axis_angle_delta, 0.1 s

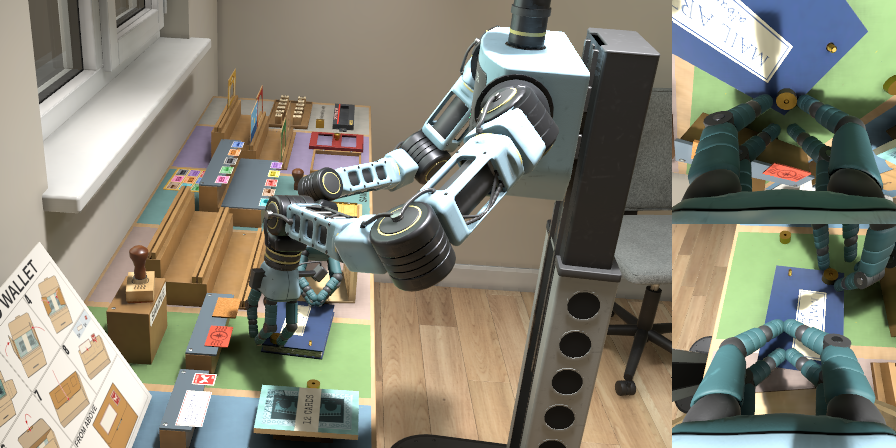R 372 130 44, -11 70 -71, 99 15 0, 0, tips 18 -6 130, 19 7 130, -19 9 130, -19 -5 130. L 439 254 37, 14 9 -99, -59 81 -1, 25, tips 19 21 131, 19 -20 132, -19 -12 131, -19 11 131. Base. Camera 207 1393 795, 10 -90 -42, -99 -13 6

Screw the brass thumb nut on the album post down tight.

right position: 0.0 0.0 -0.1; rotation: -0.87 0.48 -0.13 0.1; thumb: 0.0 0.1 -0.1; index: 0.0 -0.3 -0.2; middle: 0.0 -0.2 -0.1; ring: 0.0 0.3 -0.1
left position: -0.1 0.2 -0.3; rotation: 0.93 0.35 -0.03 0.6; gripper: 2.1; thumb: 0.0 0.0 0.0; index: 0.0 0.2 -0.1; middle: 0.0 0.5 0.0; ring: 0.0 -0.5 0.0
base: 0.0 0.0 0.0
